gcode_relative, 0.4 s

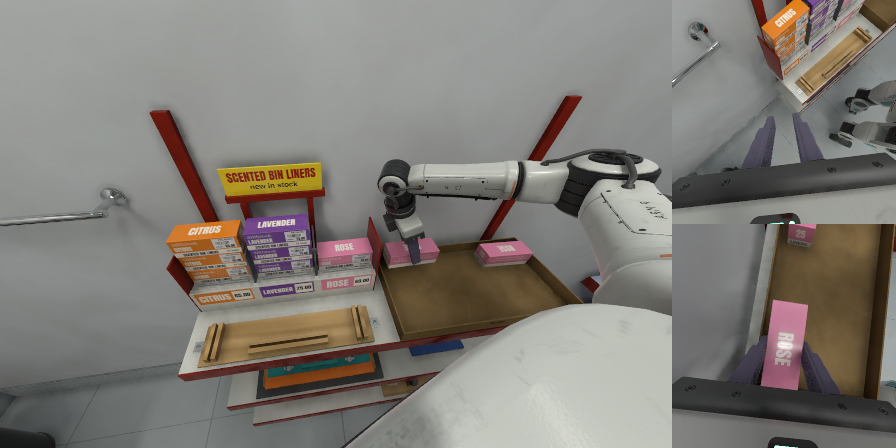R 409 -441 86, -13 -34 -93, -93 36 0, 53. L 451 299 355, 24 -35 -91, -83 -56 0, 30. Base. Head -30 41. Camera 143 -42 565, 65 -37 -66, -50 -87 0

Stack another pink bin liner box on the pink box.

T1 G91 G1 X-0.5 Y5.1 Z72.8 A0.2 B0.1 C30.7 S47.9
